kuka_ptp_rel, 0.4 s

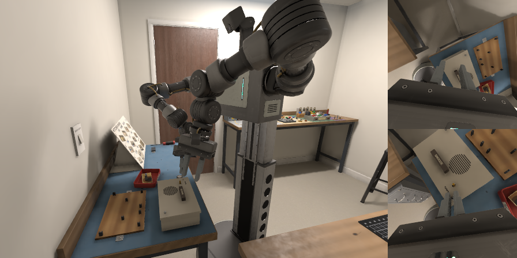R joints 82 13 -124 122 -31 -52 -54, 409 -8 107, 38 43 -82, 75 -67 0, 8. L joints 109 30 -122 120 -61 -11 29, 505 220 232, 25 -2 -97, 53 -83 15, 34. Torso joints 887. Base. Camera 762 637 518, -52 -81 -27, -84 54 0

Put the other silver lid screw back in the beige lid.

R: PTP_REL {A1 -1.19, A2 -0.14, A3 -0.05, A4 -1.82, A5 1.46, A6 0.45, A7 -2.11}
R: GRIP(0.0)
L: PTP_REL {A1 -0.01, A2 0.09, A3 -0.02, A4 0.00, A5 0.03, A6 -0.02, A7 -0.09}
